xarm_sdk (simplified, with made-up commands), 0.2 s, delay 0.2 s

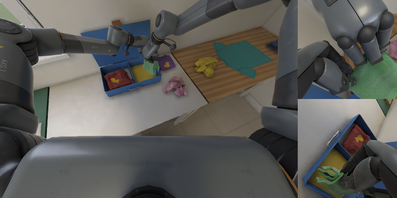R 601 -25 223, 35 -23 -91, -26 91 -33, 2, tips 14 32 124, 24 51 125, 6 51 126, -13 47 121. L 672 7 221, 22 -28 -93, -32 89 -34, 3, tips 19 -33 123, 24 -52 125, 6 -53 126, -13 -47 121. Base. Head 0 63. Camera 113 0 658, 45 0 -89, 0 -100 0
right.set_servo_cartesian([601.0, -24.5, 223.5, -159.9, 15.1, -158.2])
right.set_gripper_position(17)
right.move_thumb(14.5, 32.2, 124.4)
right.move_index(23.8, 50.7, 124.9)
right.move_middle(5.6, 50.5, 126.0)
right.move_ring(-12.6, 47.4, 120.5)
left.set_servo_cartesian([671.7, 6.9, 221.3, -160.1, 6.2, -158.1])
left.set_gripper_position(30)
left.move_thumb(19.2, -32.7, 123.5)
left.move_index(23.9, -52.1, 125.4)
left.move_middle(5.6, -53.1, 126.0)
left.move_ring(-12.6, -47.3, 120.5)
base.move(0.0, 0.0, 0.0)
head.move(-0.1, 63.0)

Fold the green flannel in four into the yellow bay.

right.set_servo_cartesian([600.6, -24.7, 222.4, -159.9, 15.1, -158.3])
right.set_gripper_position(0)
right.move_thumb(21.2, 69.0, 108.4)
right.move_index(21.8, 30.6, 115.0)
right.move_middle(5.6, 38.4, 119.5)
right.move_ring(-12.8, 44.1, 118.9)
left.set_servo_cartesian([671.9, 7.9, 220.2, -160.1, 6.3, -158.1])
left.set_gripper_position(0)
left.move_thumb(21.3, -64.3, 109.7)
left.move_index(21.7, -29.6, 114.7)
left.move_middle(5.6, -40.6, 119.2)
left.move_ring(-13.1, -47.1, 120.4)
